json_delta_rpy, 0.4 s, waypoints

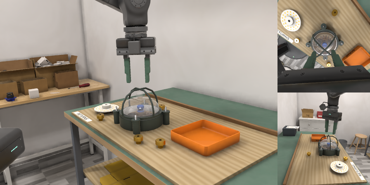R 547 144 153, 0 0 -100, 100 -8 0, 46. Camera 615 -608 298, -9 97 -24, 100 8 -5

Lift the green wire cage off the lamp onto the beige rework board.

{"arm": {"position": {"x": 3.9, "y": 0.5, "z": -30.0}, "rotation": {"roll": 0.1, "pitch": -0.3, "yaw": -1.7}}}
